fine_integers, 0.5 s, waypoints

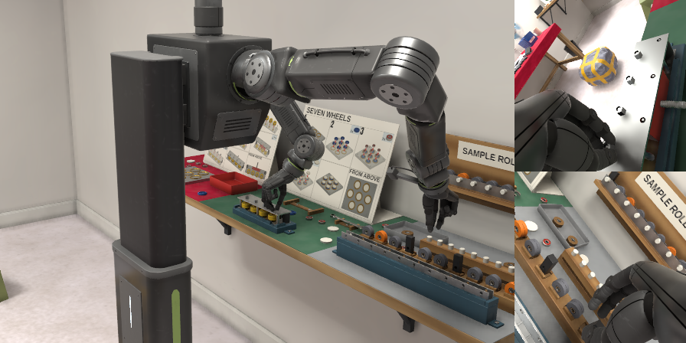R 401 -380 151, 0 0 -100, 96 29 0, 16, tips 12 25 104, 20 54 105, 5 54 106, -8 33 55, -18 33 50. L 345 129 66, 0 -1 -100, 77 -64 1, 1, tips 13 -31 104, 20 -45 105, 5 -44 105, -8 -36 47, -18 -35 43. Base. Camera -706 -1219 640, 57 78 -27, 81 -59 1
40126,-38017,15069,18697,25229,-39,1630,1229,2501,10432,2014,5374,10536,501,5408,10570,-831,3346,5540,-1797,3312,5019,34539,12868,6564,28336,13285,-79,122,1332,-3068,10432,2022,-4537,10510,490,-4363,10541,-815,-3559,4723,-1830,-3507,4268,0,0,0

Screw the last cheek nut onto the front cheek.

40129,-37988,15097,18694,25234,-26,1636,1233,2461,10435,2014,5380,10534,501,5415,10568,-834,3340,5531,-1778,3313,5031,34577,12887,6628,31383,1535,-86,0,1022,-4060,10133,1883,-4032,10320,482,-3955,10352,-828,-3500,4775,-1775,-3429,4309,-3,3,0
